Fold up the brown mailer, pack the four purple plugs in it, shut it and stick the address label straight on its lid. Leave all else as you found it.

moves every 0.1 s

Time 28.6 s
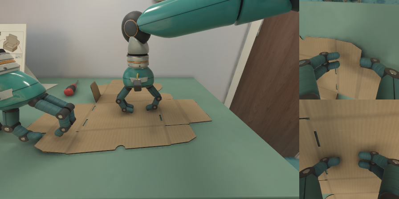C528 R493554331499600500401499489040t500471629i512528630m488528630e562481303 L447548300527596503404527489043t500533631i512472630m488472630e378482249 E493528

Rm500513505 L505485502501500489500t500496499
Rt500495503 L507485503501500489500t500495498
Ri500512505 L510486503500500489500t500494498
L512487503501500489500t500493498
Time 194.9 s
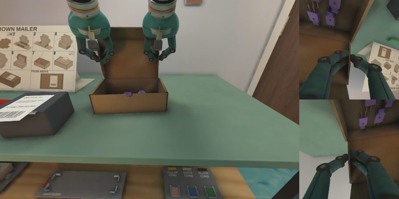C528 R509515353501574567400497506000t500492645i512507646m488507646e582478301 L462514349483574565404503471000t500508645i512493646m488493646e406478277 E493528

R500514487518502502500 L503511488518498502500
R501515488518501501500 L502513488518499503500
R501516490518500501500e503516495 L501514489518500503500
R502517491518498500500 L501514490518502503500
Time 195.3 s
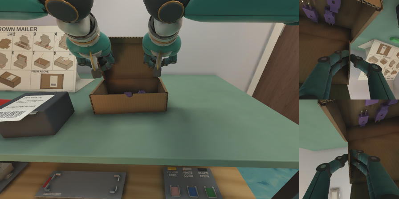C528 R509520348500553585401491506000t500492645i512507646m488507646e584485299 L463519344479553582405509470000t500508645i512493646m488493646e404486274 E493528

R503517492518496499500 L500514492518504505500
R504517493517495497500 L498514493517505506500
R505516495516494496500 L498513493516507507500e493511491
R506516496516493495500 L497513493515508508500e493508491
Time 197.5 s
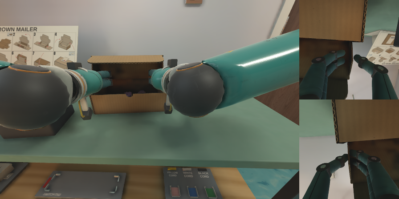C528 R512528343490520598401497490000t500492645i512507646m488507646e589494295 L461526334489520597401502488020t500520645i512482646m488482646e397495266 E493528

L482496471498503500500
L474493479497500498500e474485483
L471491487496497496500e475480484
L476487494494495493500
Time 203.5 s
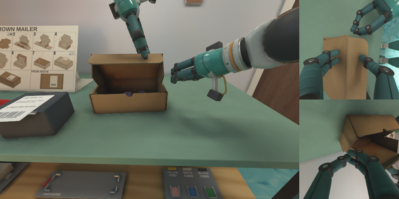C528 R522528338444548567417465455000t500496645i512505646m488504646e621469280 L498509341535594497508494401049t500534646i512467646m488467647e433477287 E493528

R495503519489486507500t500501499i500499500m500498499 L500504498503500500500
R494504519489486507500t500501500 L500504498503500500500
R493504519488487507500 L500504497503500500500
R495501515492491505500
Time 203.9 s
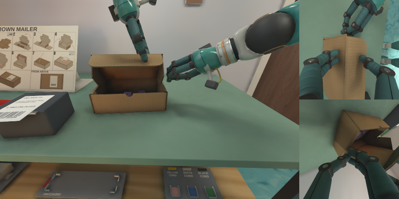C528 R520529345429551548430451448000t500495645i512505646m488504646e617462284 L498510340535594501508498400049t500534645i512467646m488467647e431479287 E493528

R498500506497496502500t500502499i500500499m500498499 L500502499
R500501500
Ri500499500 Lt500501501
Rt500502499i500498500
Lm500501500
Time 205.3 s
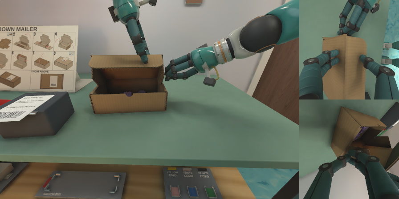C528 R519529347425551541435447447000t500496645i512505646m488504646e615461286 L498511340535594502508499400050t500535646i512467646m488467647e430479286 E493528

hold
hold
hold
hold
hold
Lt500498500
hold
Lm500503500
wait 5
Lt500499501
hold
hold
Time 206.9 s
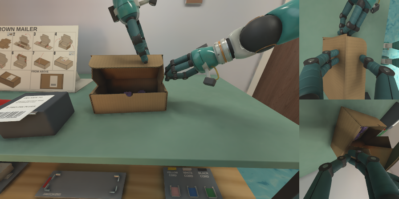C528 R519529347425551541434447447000t500496645i512505646m488504646e615461285 L498511340535594502508499400050t500534646i512467646m488467647e430479286 E493528

hold
hold
hold
Lt500499499
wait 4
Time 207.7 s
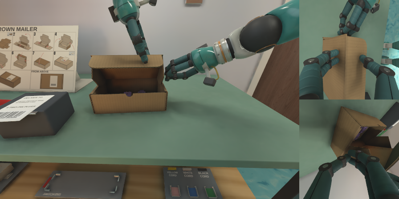C528 R519529347425551541435447447000t500496645i512505646m488504646e615461285 L498511340534594502508499400050t500534645i512467646m488467647e430479286 E493528

R496505500500499500500
R492510501500498500500
R492512501 Lt500499500
R494510501
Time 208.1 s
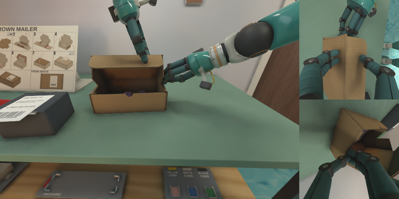C528 R516533347424551540436446445000t500496645i512505646m488504646e613464287 L498511340534594502508499400049t500534645i512467646m488467647e430479286 E493528

R497510500
R498514500i500498500
R497517500 L500501501
R497520499t500503499m500497499 L500502501501500500500
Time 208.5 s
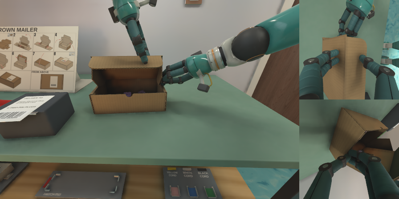C528 R516534348423550540436446445000t500496645i512507645m488504647e613466288 L498511340534594502508499400049t500533645i512467646m488467647e430480287 E493528

R497520499 L499506500507500501500
L498511500514499501500
L497514500517499501500e477512492
L497514501516499501500
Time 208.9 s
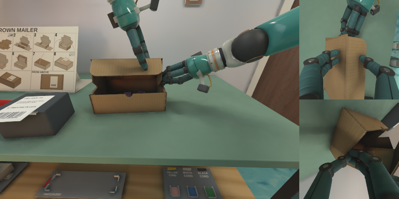C528 R516534348423549540437446445000t500497645i512508645m488504647e613467288 L498515339533593518509516402049t500534645i512467646m488469647e423484284 E493528

L497514504514499501500m500500499
L497516507511500501500t500500501
L497515511507500500500t500499500m500499500
L497514513t500499500m500498501
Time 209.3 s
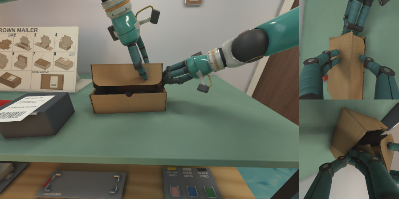C528 R516534349423549540437445445000t500497645i512508645m488504647e613467288 L497520341532589533509532406050t500535646i512467646m488469646e419488282 E493528

L497510510t500499500
hold
Lt500498500
Lt500497500
L498500504
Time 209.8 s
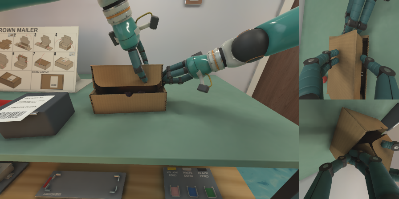C528 R516534348423549540437446445000t500497645i512508645m488504647e613467288 L497522342532589533509532406051t500536646i512467646m488467647e420489282 E493528

L498497500501500501500t500496500
L498492495
L498490494500500500500t500496499
L498489495498500500500
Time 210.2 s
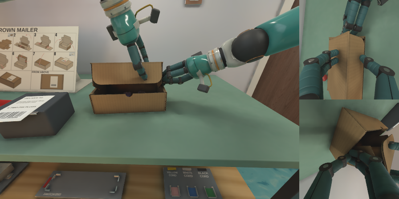C528 R516534348423549540437445445000t500497645i512508645m488504647e613467288 L497519339531589533508532406050t500534646i512467646m488466647e419488281 E493528

R496517498 L498489498494500500500
R497514498 L499488502490500499500
R498508498 L499488505487500499500m500502499
R500501498 L498489506487500499500
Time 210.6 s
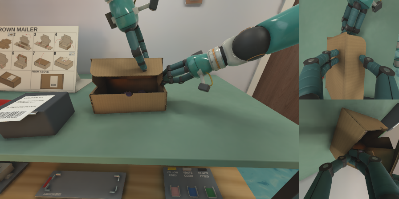C528 R516533348423550540436446445000t500496645i512507646m488504647e613466287 L497513339533593519509517402049t500533645i512467646m488467647e422484283 E493528

R503493497 L499492504492500499500
R505487496 L500497502497500500500t500499500
R504488497t500501499i500499500m500498499 Lm500499500
hold
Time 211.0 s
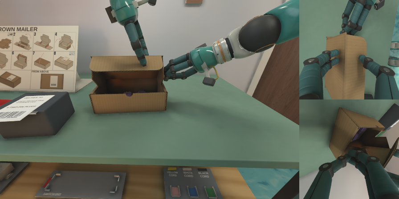C528 R518529346424551540436447445000t500496645i512505646m488504647e614460286 L497511339533593514509512401048t500532645i512467646m488467646e425481285 E493528

Lt500500501
Rt500502499
Ri500498499m500498499 Lt500501500
Lt500501500
R500502500
Lt500501500
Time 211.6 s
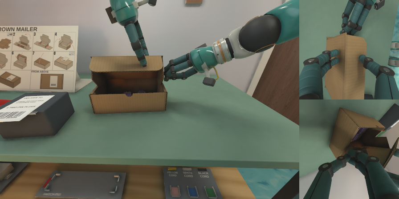C528 R518529346424551540435447445000t500495645i512505646m488504646e614460286 L497512339533593514509512401049t500533645i512467646m488467646e425481285 E493528

R500502500
Rt500503499 Lt500501500
hold
hold
Rt500502499 Lt500501500
Ri500499500
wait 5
R497508501
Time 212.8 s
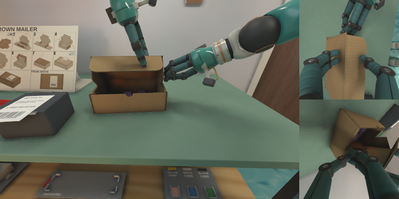C528 R518530346424551540435447445000t500496645i512505646m488504646e614461286 L497512339533593514509512401050t500535645i512467646m488467646e425482285 E493528

R493514502 Lt500499500
R494515502
R496514501500501500500 L500501500
R498517500t500503499i500498499m500497499
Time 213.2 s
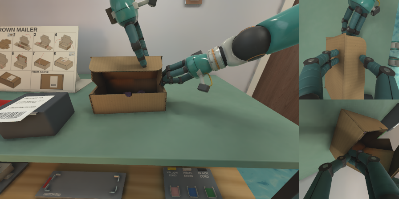C528 R515534348424550541436446446000t500496645i512507646m488504646e613466287 L497512339533593514509512401050t500534645i512467646m488467646e424482285 E493528

R498521499 L500503501501500500500
R497521499 L499510502507500500500
L499517502513500501500
L499518503514500501500m500500501
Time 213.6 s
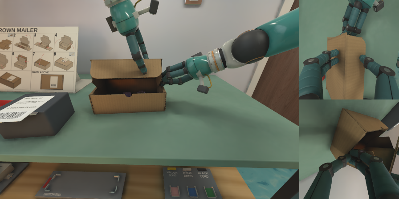C528 R516534348423549541436445446000t500496645i512510645m488504647e613468287 L497517339532591526508524403050t500534645i512467646m488466646e421485283 E493528

Ri500493500 L499517506511500500500m500501501
L498516510507500500500t500499501
L498514512
L498509510
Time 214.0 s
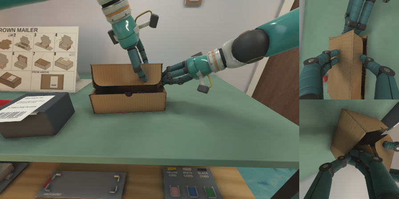C528 R516534348423549541436445446000t500496645i512510645m488504647e613468287 L497522342532589533508532406051t500536646i512467646m488467647e419489281 E493528

Lt500498500
hold
L498502504t500497499
L498501503
L498498498502500501500t500496499
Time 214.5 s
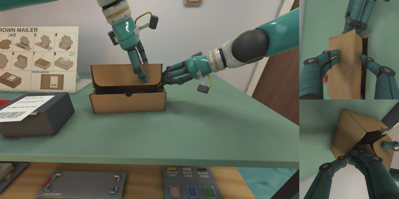C528 R516534348423549541436445446000t500496645i512510645m488504647e613468287 L497522342532589533508532406051t500535646i512467646m488467647e419490281 E493528

L498494493m500501499e493495499
L498491492500500500500e494493500
L499489494497499499500
R496517498 L499489499493499499500m500503500
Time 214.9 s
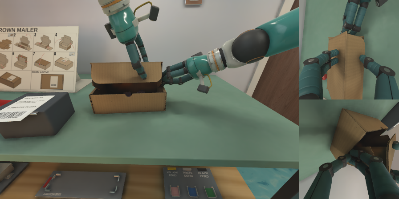C528 R516534348423549541436445446000t500496645i512510646m488504647e613468287 L497518338532589532509531405050t500534645i512467646m488466646e417488281 E493528

R497515498 L499488504489500500500t500497500m500503500
R498509498 L499487507487500499500
R500502498 L499487507486500499500
R502494497 L499492505491500499500
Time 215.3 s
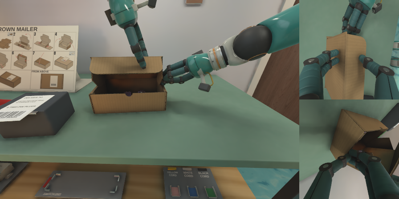C528 R516533347424551540436446446000t500496645i512507646m488504647e614465287 L497512339533593515509513401048t500533645i512467646m488468647e423482284 E493528

R505487497 Lm500500499
R503488499t500501499i500498499m500498499 Lt500499500m500499500
R501496499
Lt500501500
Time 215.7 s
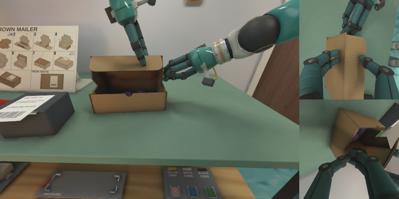C528 R517529346424551540435447446000t500496645i512505646m488504647e614461286 L497512339533593515509512401048t500532645i512467646m488467646e424481285 E493528

Rt500502499m500498499 Lt500501500
Rt500503499m500497499
R500503501 Lt500501500
R497508501
R493514502t500502499m500498499 Lt500501500
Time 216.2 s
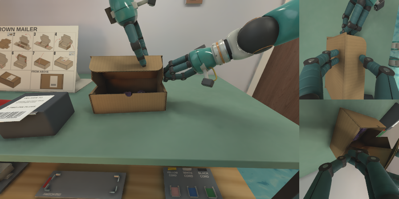C528 R517531347424551540435447446000t500496645i512505646m488504647e614462286 L497512339533593515509512401049t500533645i512467646m488467646e424481284 E493528

R493516502
R496515500 Lt500501500
R498517499t500503499m500497499
R498520499 L500504501
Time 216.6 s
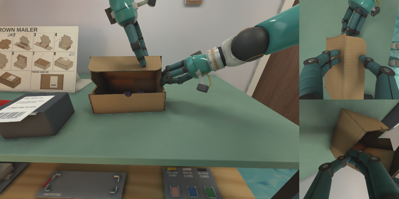C528 R515534348424550541435446446000t500496645i512507646m488504647e613467287 L497512339533593515509512401050t500534645i512467646m488467646e424481285 E493528

R498521498 L500510501506500501500
Ri500495500 L499517501513501501500
L499519503514501501500
L499518506511500500500
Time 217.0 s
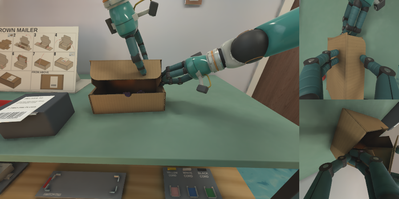C528 R515534348423549541436446446000t500497645i512510645m488504647e613468287 L497517340532591528508527404051t500535645i512467646m488467646e420486283 E493528

L498516510507500500500t500499500
L498514512
L498509510t500498500
L498505506501499500500
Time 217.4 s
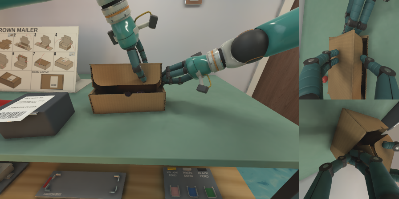C528 R515534348423549541436445446000t500497645i512510645m488504647e613468287 L497522343532589533508532406051t500536645i512467646m488467646e419489282 E493528

Lt500497500i500502500m500502500
Lt500494499i500504499m500504499
hold
L499507502503500501500i500503500
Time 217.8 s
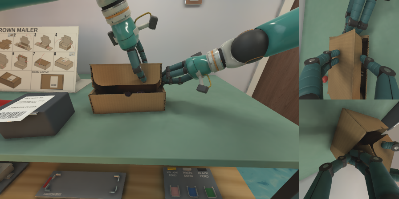C528 R515534348423549541436445446000t500497645i512510645m488504647e613468287 L497522343532589534508533406048t500534645i512470646m488467646e419489281 E493528

L499511499505500501500m500504500
L499512498
L499512498t500497500i500499500m500503500
L499513498495500499500t500498500m500503500
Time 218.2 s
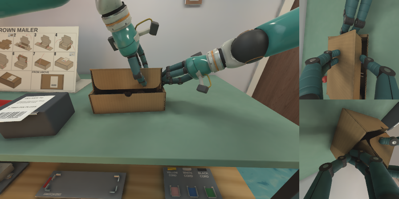C528 R515534349423549541436445446000t500497645i512510646m488504647e613468287 L497525341531587539508538408049t500534645i512471646m488466646e418492280 E493528

L499512498491500499500t500498500i500498500m500503500
L499509500t500496499i500499500m500505500
Rt500502499m500498499 L499507502496500500500t500494499i500501500m500507500
Li500502500
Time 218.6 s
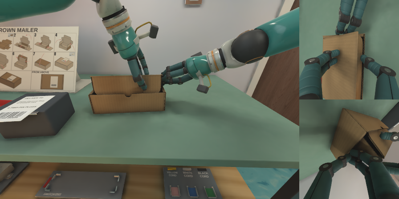C528 R516534349423549541436445445000t500497645i512510646m488504647e613468287 L497527340532589533508532406052t500536645i512470646m488463646e418492280 E493528

hold
R495518497
R496514497m500497499 L499508499495499499500t500497499i500497500m500505500
R497508497 L499510495492499499500t500502500i500492501m500500501
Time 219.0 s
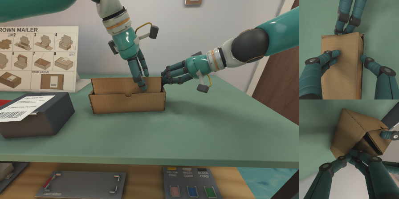C528 R516534348423549541436446446000t500497645i512509646m488504647e613467287 L497528339532590530508529405052t500535645i512470646m488461646e419492280 E493528

R498502498 L499510494492500499500t500506500i500489501m500497501
R501496499t500501499 L499508495494500500500i500491500
R506490500 L499506495t500505500e499499500
R509485501t500501499m500498499 L500507495e498500499
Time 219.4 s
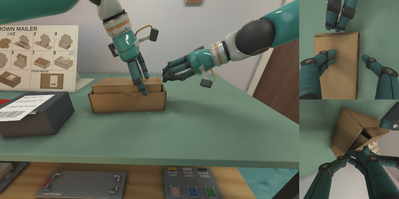C528 R517531348424551540435446446000t500496645i512506646m488504647e614462287 L497530336532591525508524403065t500541645i512460647m488457647e419493280 E493528

R508488500 L500509496
R507490500t500502499 L500509497
R505495500t500503499m500498499 L500509498m500506500
R502498500 L500509498m500507500
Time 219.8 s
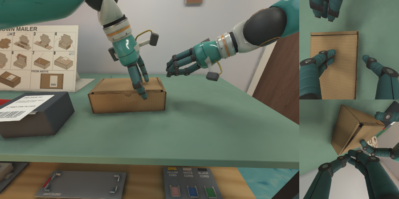C528 R520526348424551540435447446000t500496645i512505646m488504647e615457285 L497533335532591525508524403068t500542645i512459646m488454647e418494279 E493528

L500510499m500508500
R500501501 L500510499m500509500
L500508499
Rt500502499 Lm500509499
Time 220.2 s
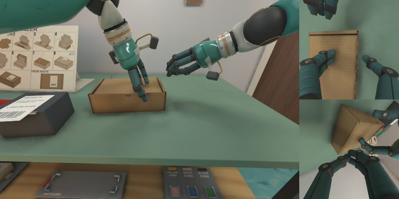C528 R520526348424551540435447446000t500496645i512505646m488504647e615457285 L497534336532591526509525403067t500542645i512459646m488456646e418495279 E493528

Lm500510500
hold
R500501500 Lm500511500
Lm500512500
hold
Lm500513500
Lm500514500
hold
Lm500515500
hold
Lm500515500
Lm500516500
hold
Lm500517499
hold
Lm500517499
L500506497
Lm500518499
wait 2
Lm500517498
Lm500517498
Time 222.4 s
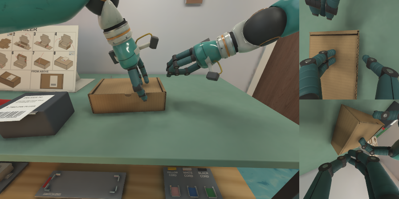C528 R520526348424551540435447446000t500496645i512505646m488504647e615457285 L497534336532591527508525404065t500542645i512459646m488460646e418495279 E493528

hold
hold
hold
hold
Lm500515499
hold
hold
Lm500514499
hold
hold
hold
hold
hold
Lm500513500
hold
hold
hold
hold
Lm500512499
hold
hold
hold
Lm500512500
hold
Lm500511500
hold
hold
hold
hold
hold
hold
hold
Lm500511499
hold
Lm500510499
hold
Lm500510500
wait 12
Lm500510501
hold
hold
hold
Lm500510500
hold
hold
hold
hold
hold
hold
Lm500509499
hold
hold
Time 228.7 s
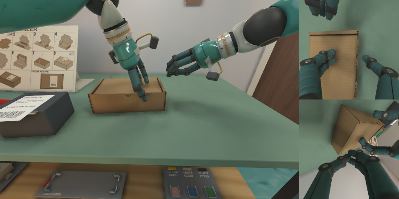C528 R520526348424551540435447446000t500496645i512505646m488504647e615457285 L497534336532591527508525404065t500542645i512459646m488459646e418495279 E493528

R511498508497500496500 L498494498499500500500t500493500i500507500m500510500
R523495516494501493500 L495482497501500500500t500488500i500512500m500513500
R527492519493502491500 L491474498507500501500t500488500i500512500m500512500
R527494517492502491500 L488477496512501502500t500488500i500512500m500512500
